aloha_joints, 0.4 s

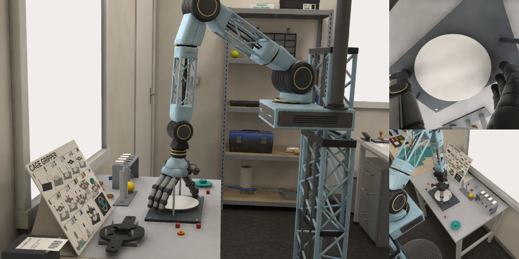R joints -23 55 0 122 1 2 -24, 530 202 31, 2 1 -100, 70 72 3, 152, tips 0 -108 166, 30 106 169, 0 106 168, -30 105 169. Torso joints 651. Base. Camera 515 1873 574, -3 -99 -15, -100 2 3
[-0.405, 0.952, 0.001, 2.127, 0.020, 0.034, -0.417, 1.00, 0.000, -0.108, 0.166, 0.030, 0.106, 0.169, 0.000, 0.106, 0.168, -0.030, 0.105, 0.169, 0.651, 0.000, 0.000, 0.000]

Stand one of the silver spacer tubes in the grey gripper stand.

[-0.405, 0.897, 0.000, 2.152, 0.018, 0.065, -0.415, 1.00, 0.000, -0.108, 0.166, 0.030, 0.105, 0.168, 0.000, 0.106, 0.168, -0.030, 0.105, 0.169, 0.651, 0.000, 0.000, 0.000]
